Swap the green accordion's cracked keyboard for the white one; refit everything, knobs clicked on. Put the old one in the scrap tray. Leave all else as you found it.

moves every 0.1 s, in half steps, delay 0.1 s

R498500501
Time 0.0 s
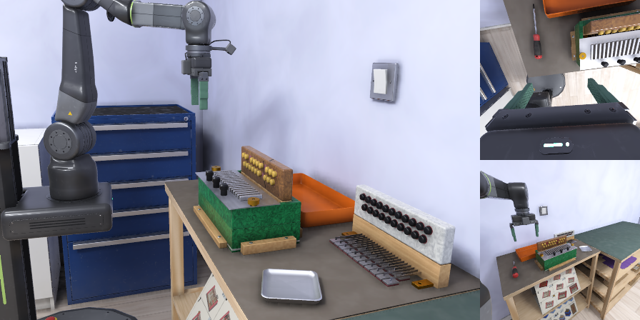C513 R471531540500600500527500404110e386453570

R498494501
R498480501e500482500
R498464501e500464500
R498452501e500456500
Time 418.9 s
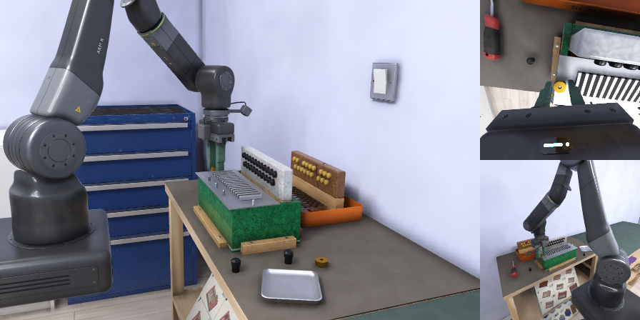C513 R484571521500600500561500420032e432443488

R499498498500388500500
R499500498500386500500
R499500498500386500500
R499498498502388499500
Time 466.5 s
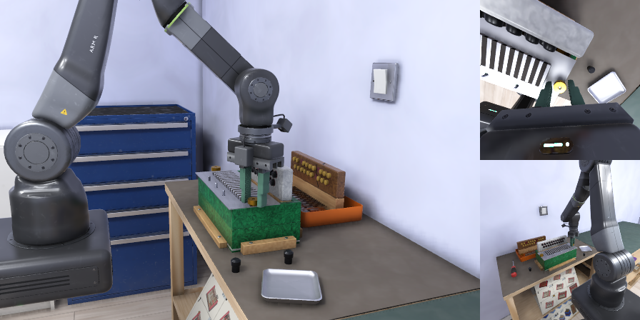C513 R506571456500600500574500433031e445443462

R497498500499386498500
R498498501500388500500
R500500500500388500500
R500500500500386500500
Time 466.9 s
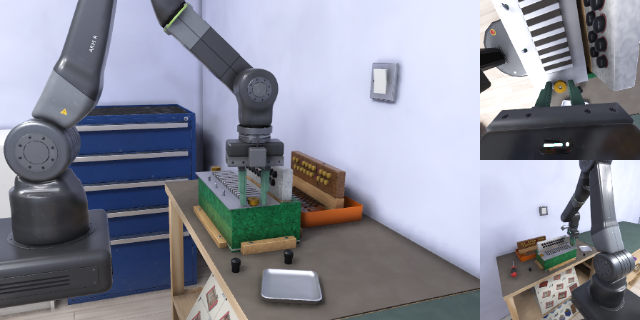C513 R506571456500600500597500523031e445443462

R497498500500386500500
R497498500500388500500
R497498500500396500468
R498500501500434500500
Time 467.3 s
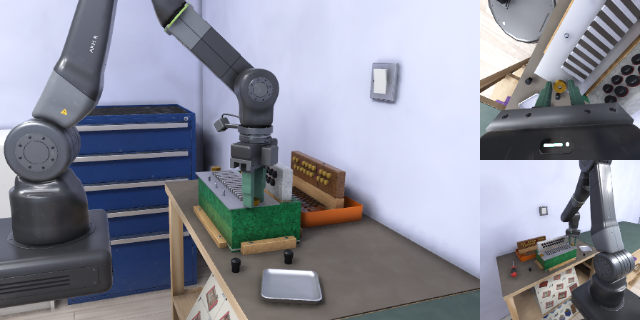C513 R506571455500600500546500589031e445443462

hold
hold
hold
hold
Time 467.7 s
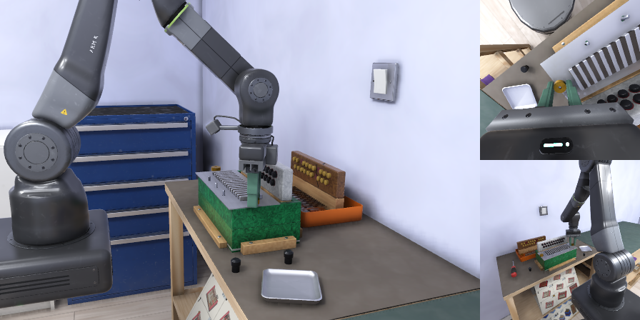C513 R506572456500600500518500598023e445443462

R497498500500508500500
R497498500500548500500
R497498500500592500500
R498498501500610500500
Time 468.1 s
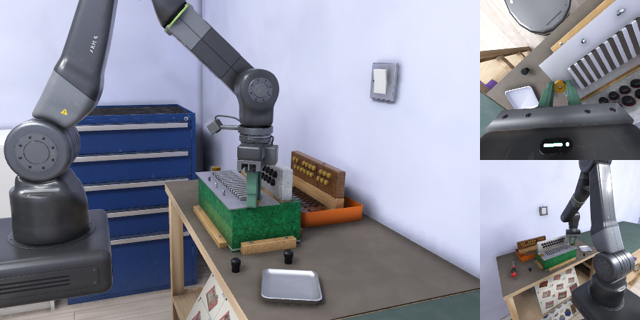C513 R506572456500600500533500594023e445443462

R498498501500614500500
R498498501500614500500
R498498501500614500500
R498498501500614500500
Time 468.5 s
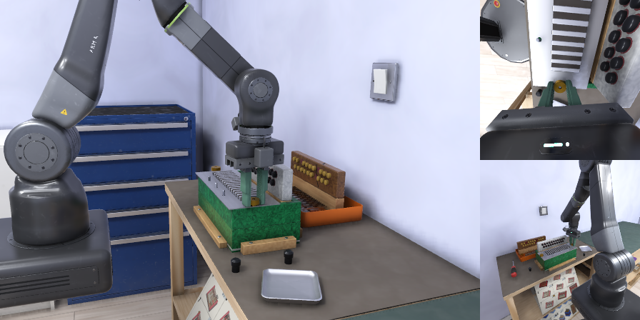C513 R506572456500600500593500537023e445443462

R498498501500614500500
R498498501500616500500
R498498501500608500500
R500498500500566500500
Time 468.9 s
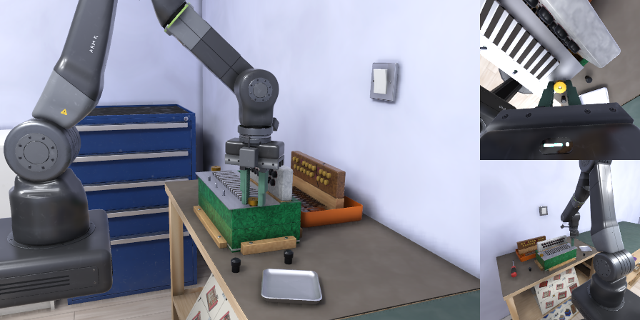C513 R506572456500600500588500452023e445443462

R500498500500522500500
hold
hold
R498498501500530500500
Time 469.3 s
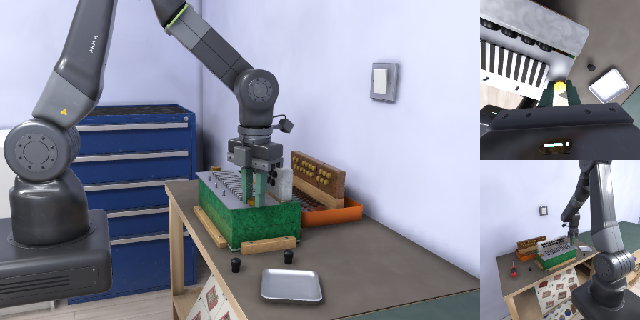C513 R506572456500600500570500429023e445443462

R498498501500560500500
R498498501500568500500
R500498500500570500500
R500498500500570500500
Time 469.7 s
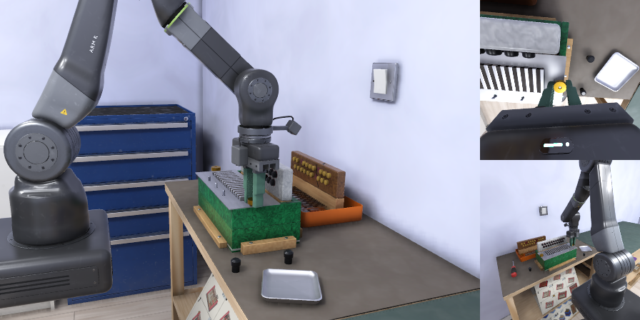C513 R506572456500600500547500412023e445443462

R500498500500570500500
R500498500500570500500
R500498500500570500500
R500498500500572500500
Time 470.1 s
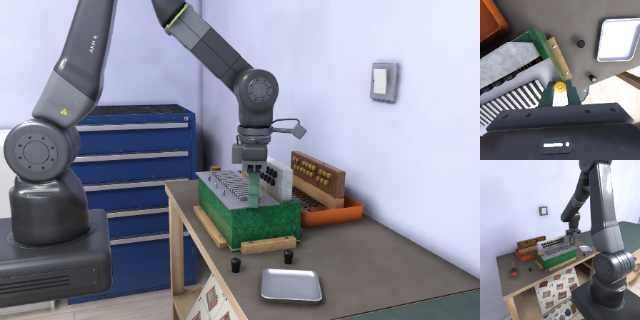C513 R506572456500600500489500401023e445443462

R500498500500568500500
R500498500500552500500
R497500500500482500500
hold
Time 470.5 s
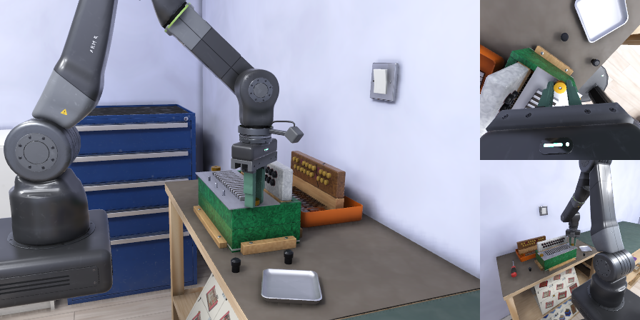C513 R506572455500600500445500416024e445443462

hold
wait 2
R498498501500498500513
hold
hold
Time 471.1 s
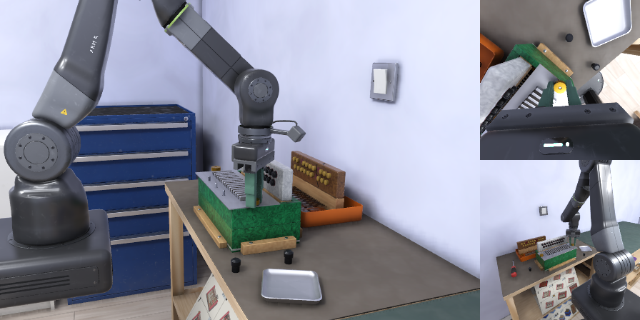C513 R506572455500600500459500409023e445443462

hold
hold
R497500500
R497500500
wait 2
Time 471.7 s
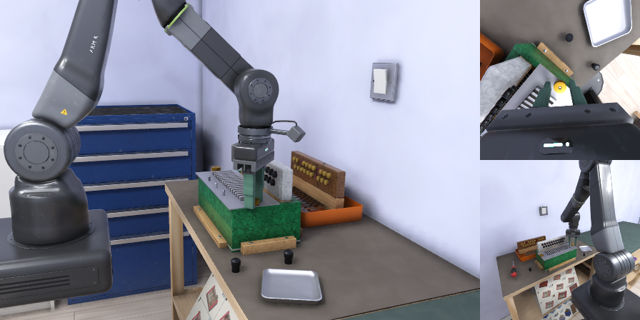C513 R506572456500600500460500408036e445443462

R497472500
R495446493500496500500
R484440467500474500500
R473454438500450500500
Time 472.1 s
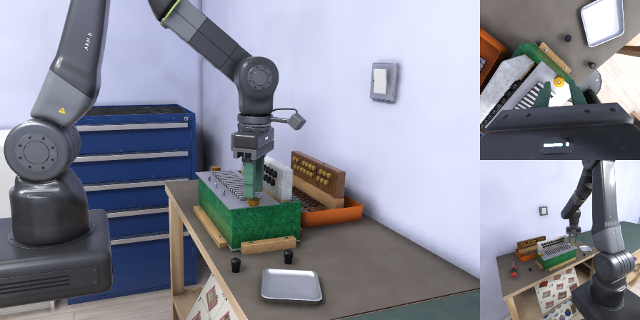C513 R505566455500600500461500408036e441441461

R466498417500432500500
R462544412500424500500
R470578430498434501500
R479592453497452500500
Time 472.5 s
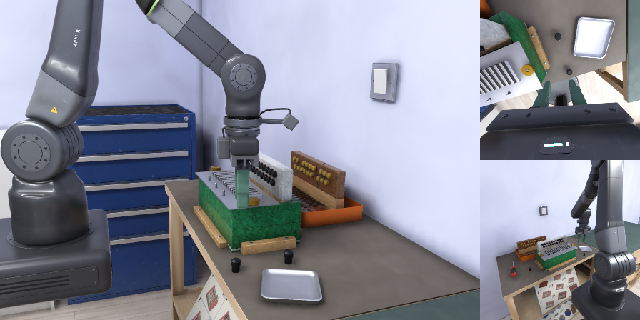C513 R499565439500600501507501400036e437440454

R489582474497472500500
R494558487500488500500
R495530496500496500500
hold
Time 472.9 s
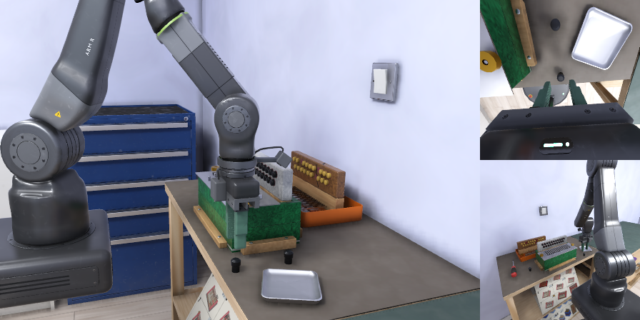C513 R496583431500600501531501405036e450445451

hold
hold
hold
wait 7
R501514502
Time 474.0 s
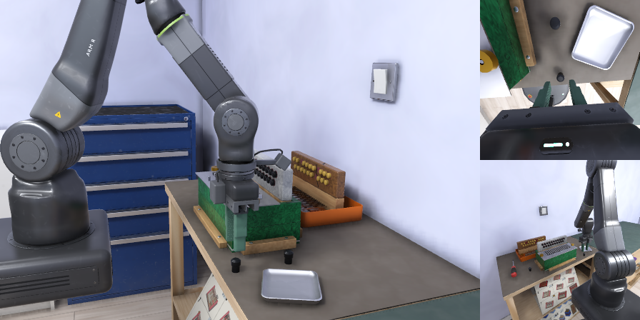C513 R496583431500600500531500405036e451446451

R501528502
R500534500
R499536498
R497534500
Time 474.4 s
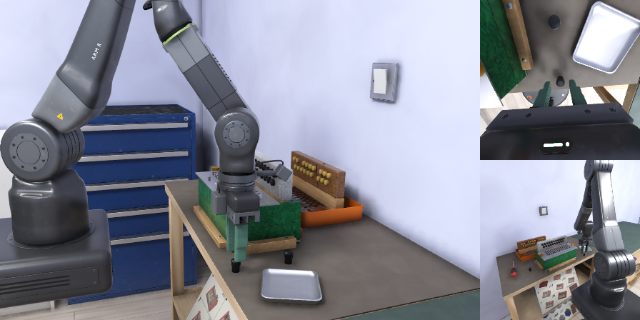C513 R497588431500600500531500405036e456448450

R498528501
R498516501
hold
hold
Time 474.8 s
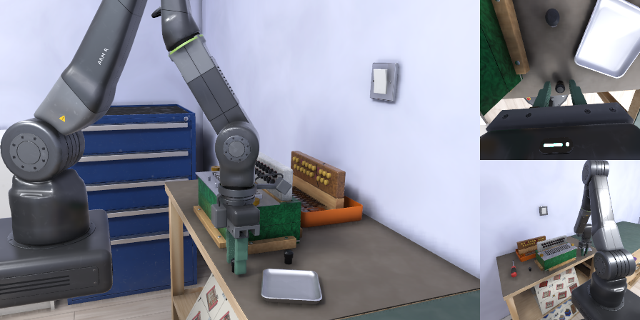C513 R497594431500600500531500405036e462452450

R498498501500500500463
hold
hold
hold
hold
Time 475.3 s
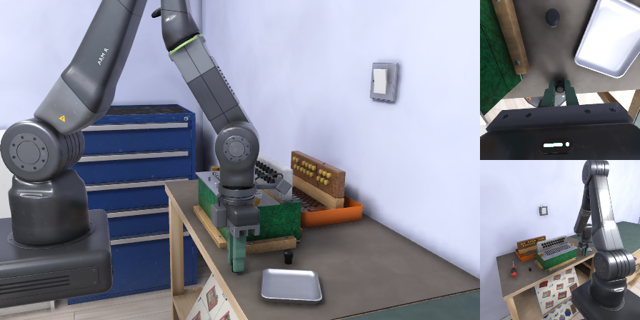C513 R497594431500600500531500405017e462452450

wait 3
R498474501
R496448505
R494426519
R493410535
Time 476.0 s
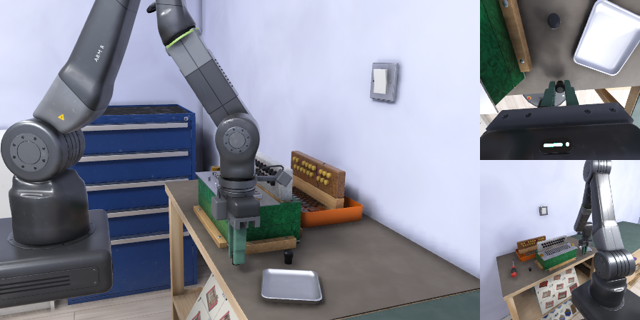C513 R497589432500600500531500405017e457449451

R491396550
R489394564
R486416588
R483444608
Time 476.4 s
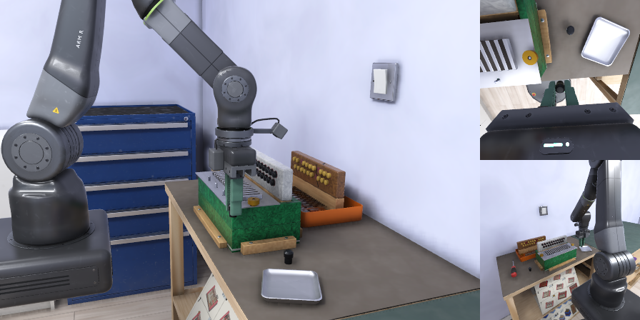C513 R495570440500600500531500405017e435439456

R481474616
R483498608
R488518577
R492528545
